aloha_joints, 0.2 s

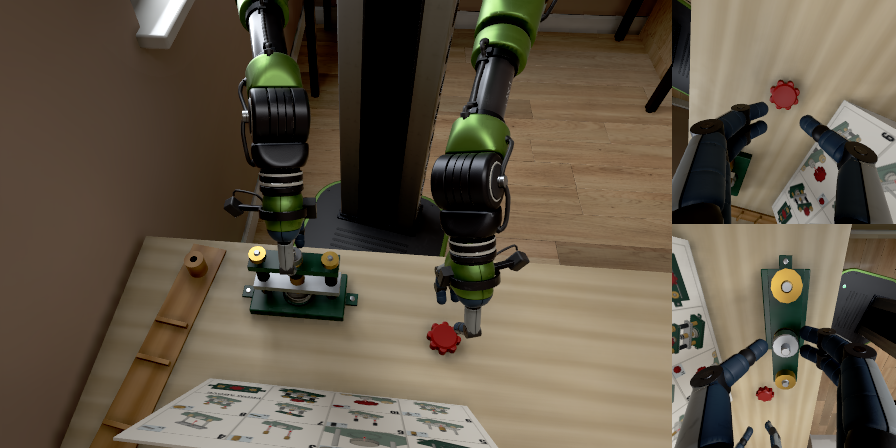R joints -27 3 78 -9 -42 -166, 497 -20 898, 0 0 -100, -95 -31 0, 35, tips 0 -27 145, 12 25 147, -12 25 147. L joints -1 -1 76 -28 -42 -135, 499 249 859, 0 0 -100, 88 48 0, 35, tips 0 26 145, 12 -26 147, -12 -26 147. Torso joints 842. Base. Camera 869 190 1542, -56 -20 -80, -31 95 -2
[-0.015, -0.011, 1.320, -0.486, -0.736, -2.363, 0.28, 0.000, 0.026, 0.145, 0.012, -0.026, 0.147, -0.012, -0.026, 0.147, -0.477, 0.055, 1.362, -0.162, -0.727, -2.895, 0.27, 0.000, -0.027, 0.145, 0.012, 0.025, 0.147, -0.012, 0.025, 0.147, 0.842, 0.000, 0.000, 0.000]

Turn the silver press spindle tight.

[-0.015, -0.011, 1.321, -0.486, -0.737, -2.363, 0.28, 0.000, 0.026, 0.145, 0.012, -0.025, 0.147, -0.012, -0.026, 0.146, -0.477, 0.056, 1.360, -0.165, -0.727, -2.889, 0.27, 0.000, -0.026, 0.145, 0.012, 0.024, 0.147, -0.012, 0.024, 0.147, 0.842, 0.000, 0.000, 0.000]
